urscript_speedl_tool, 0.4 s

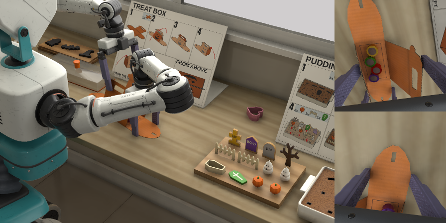R -72 1099 1538, 0 100 0, -71 0 -70, 83. L -151 1010 1696, 15 98 -14, 70 0 71, 128. Base. Camera 1111, 0 56 83, 100 0 0

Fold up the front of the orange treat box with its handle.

speedl(in_tool([0.000, 0.000, 0.000, 0.00, 0.00, 0.00]), a=5) # right
rq_move(95) # right
speedl(in_tool([0.000, -0.103, 0.000, 0.00, 0.00, 0.00]), a=5) # left
rq_move(117) # left
set_base([0.000, 0.000, 0.000])
